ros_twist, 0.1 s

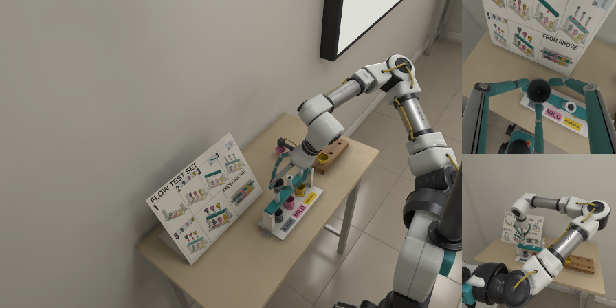R 503 -43 220, 47 20 -86, -13 -95 -29, 43, tips 0 -28 199, 24 14 200, -24 14 199. Base. Camera 107 629 1133, 47 -54 -69, -82 -57 -11

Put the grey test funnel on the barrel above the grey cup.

twist: {linear: {x: -0.003, y: 0.000, z: -0.018}, angular: {x: 0.00, y: 0.00, z: 0.00}}
gripper: {position: 0.028}
thumb: {thumb_x: 0.000, thumb_y: 0.000, thumb_z: 0.000}
index: {index_x: 0.000, index_y: 0.000, index_z: 0.000}
middle: {middle_x: 0.000, middle_y: 0.000, middle_z: 0.000}
cmd_vel: {linear: {x: 0.000, y: 0.000}, angular: {z: 0.00}}
